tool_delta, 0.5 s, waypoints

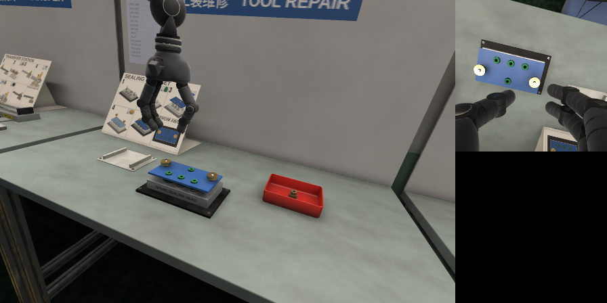R -142 162 557, 1 100 1, -98 1 21, 48, tips 0 -36 176, 15 34 178, -15 34 178. Base. Camera 351, 4 37 93, 99 -11 0

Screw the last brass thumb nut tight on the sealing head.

R504486498500501500500t500500500i500500500m500500500 B500500500
